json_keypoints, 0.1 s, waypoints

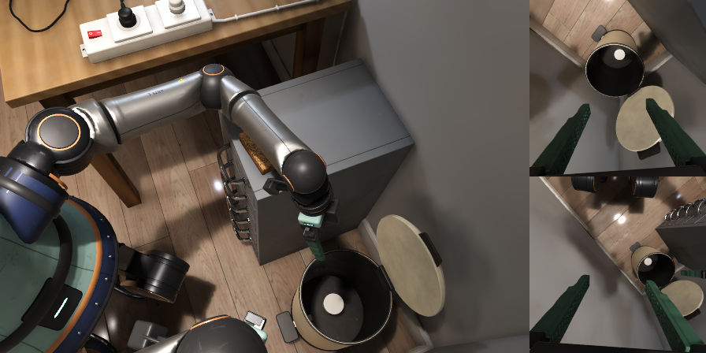R 472 40 897, 0 0 -100, 0 100 0, 80. L 517 325 658, 31 -3 -95, -7 100 -5, 80. Camera 501 50 1443, -17 40 -90, 92 40 0
{"right": {"points": [472.3, 40.1, 1017.1, 472.3, -9.7, 897.1, 472.2, 90.3, 897.2]}, "left": {"points": [479.8, 328.9, 772.4, 513.4, 375.1, 655.6, 520.2, 275.5, 661.0]}}

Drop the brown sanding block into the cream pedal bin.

{"right": {"points": [472.2, 40.2, 1017.2, 472.3, -9.7, 897.2, 472.2, 90.3, 897.2]}, "left": {"points": [462.9, 344.8, 791.5, 498.1, 387.3, 673.8, 495.9, 287.5, 679.6]}}
